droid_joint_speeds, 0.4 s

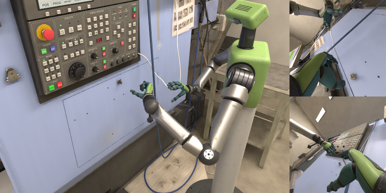R joints 39 49 -89 116 -112 -41 143, 413 8 314, 62 73 -28, 5 32 94, 96, tips 15 -12 123, 21 106 124, 4 106 125, -13 108 121, -28 103 103. L joints 12 43 -5 112 -70 43 36, 563 205 432, 94 -35 0, 35 94 0, 39, tips 15 -9 124, 15 -84 125, 7 -43 74, -10 -41 66, -22 -40 59. Camera 99 1254 1069, 32 -80 -51, -93 -36 -1

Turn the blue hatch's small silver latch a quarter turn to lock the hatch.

[0.23, 0.09, -0.21, -0.04, -0.43, 0.22, 0.07, 0.00, 0.000, 0.000, 0.000, 0.000, 0.000, 0.000, 0.000, 0.000, 0.000, 0.000, 0.000, 0.000, 0.000, 0.000, 0.000, 0.00, 0.00, 0.00, 0.00, 0.00, 0.00, 0.00, 0.59, 0.000, 0.000, 0.000, 0.000, 0.000, 0.000, 0.000, 0.000, 0.000, 0.000, 0.000, 0.000, 0.000, 0.000, 0.000]
